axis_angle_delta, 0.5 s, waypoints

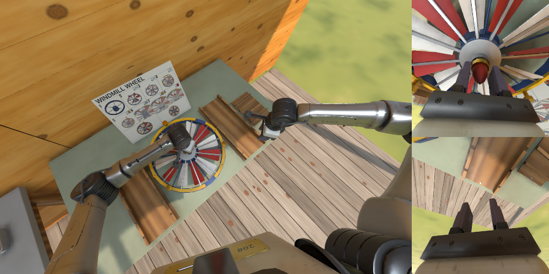R 383 -321 224, 0 0 -100, 88 -48 0, 37. L 436 31 121, 0 0 -100, 60 80 0, 38. Base. Head -15 69. Camera 214 -14 802, 35 -9 -93, -26 -97 0

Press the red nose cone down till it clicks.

right position: 0.0 0.1 -0.1
left position: 0.0 0.0 0.4; rotation: 0.35 0.94 -0.03 0.6; gripper: 4.0
base: 0.0 0.0 0.0
